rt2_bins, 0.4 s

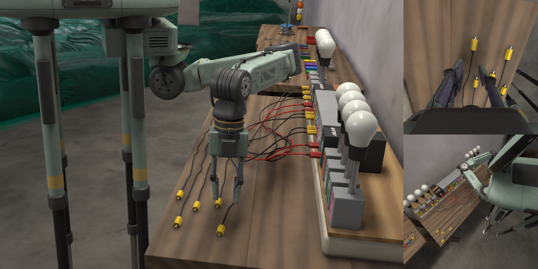R 250 -505 79, -2 -8 -100, -95 32 0, 34. Base. Camera -55 -1389 588, 25 90 -37, 97 -26 2

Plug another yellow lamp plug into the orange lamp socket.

0 121 117 108 127 129 102 184 128 128 128
